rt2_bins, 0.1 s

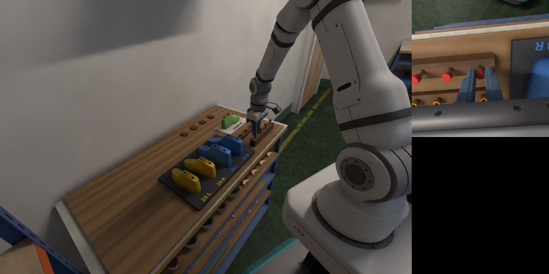R -49 -463 81, 0 0 -100, 94 35 0, 12. Base. Camera 462 78 589, -34 -74 -58, -88 47 -8

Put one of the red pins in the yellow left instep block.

0 128 128 132 128 128 128 254 128 128 128
